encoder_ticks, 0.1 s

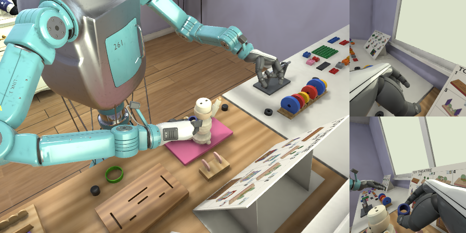R joints 17 65 -39 116 121 -6 -6, 451 -168 944, 11 88 -47, 97 1 24, 13, tips 15 27 124, 16 66 125, 6 45 63. L joints 43 25 -39 94 11 -51 101, 652 117 951, 46 -67 -57, -82 -57 0, 28, tips 15 -17 125, 15 -76 125, 6 -43 75. Torso joints 307. Base. Camera 612 -671 1460, -29 67 -68, 92 38 -2
2246,2785,1606,3373,3424,1979,1976,13,15,27,124,16,66,125,6,45,63,2538,2337,1599,3122,2177,1469,3192,28,15,-17,125,15,-76,125,6,-43,75,307,0,0,2048

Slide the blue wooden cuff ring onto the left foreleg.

2014,2721,1820,3438,3461,1963,1882,0,16,42,120,17,52,121,7,45,63,2538,2337,1599,3122,2176,1468,3192,28,16,-16,125,15,-77,125,6,-43,75,307,0,0,2048
